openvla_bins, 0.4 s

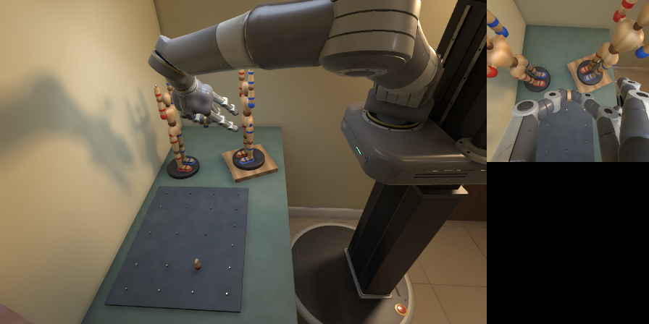R -126 -138 805, 10 31 95, 99 2 -12, 1, tips 0 -12 175, 30 97 176, 0 12 177, -30 103 173. Base. Camera 692, -4 -77 -63

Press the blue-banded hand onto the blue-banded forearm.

82 56 133 128 131 127 0 128 128 128 128 128 128 128 128 128 128 128 128 128 128 128
